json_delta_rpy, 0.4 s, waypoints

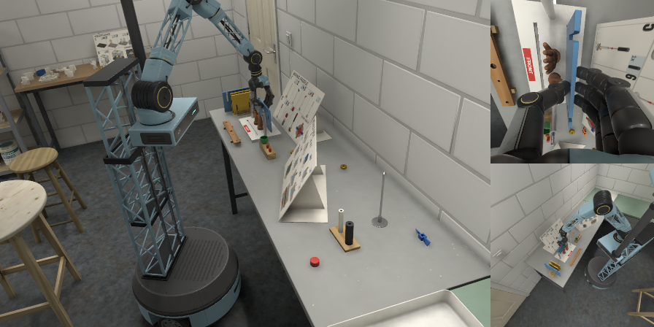R 437 543 151, 11 8 -99, 88 45 14, 2, tips 0 -14 175, 30 12 178, 0 12 178, -30 12 178. Base. Camera 855 -1483 1034, -23 82 -52, 97 21 -11

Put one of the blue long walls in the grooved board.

{"arm": {"position": {"x": -2.0, "y": 2.2, "z": -4.2}, "rotation": {"roll": -0.2, "pitch": -0.2, "yaw": 0.0}, "grip": 0.00, "thumb": {"thumb_x": 0.0, "thumb_y": 17.1, "thumb_z": -8.0}, "index": {"index_x": 0.0, "index_y": -9.7, "index_z": -3.8}, "middle": {"middle_x": 0.0, "middle_y": -9.9, "middle_z": -3.9}, "ring": {"ring_x": 0.0, "ring_y": -10.8, "ring_z": -4.8}}}
